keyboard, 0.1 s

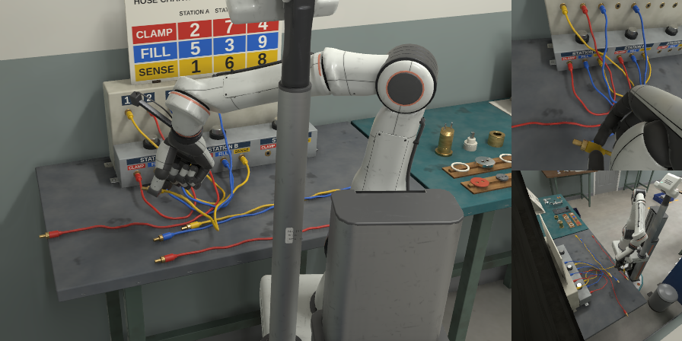R -204 778 1272, -42 89 -19, 27 32 91, 0, tips 24 52 154, 26 81 156, 9 64 89, -14 62 79, -31 60 72. Base. Camera 926, 1 49 87, 100 -2 0

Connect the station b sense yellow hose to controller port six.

> d13 r10 w10 k1 e4
